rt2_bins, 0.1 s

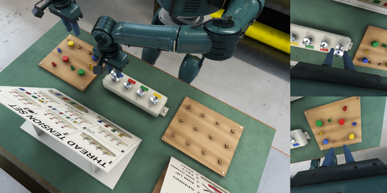R 404 -292 149, 0 0 -100, 1 -100 0, 30. L 453 -66 104, -1 0 -100, 1 -100 0, 29. Base. Camera 734 225 706, -38 -21 -90, -53 85 3

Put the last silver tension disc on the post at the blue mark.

0 128 128 128 128 128 128 186 128 128 128 128 128 128 210 128 128 128
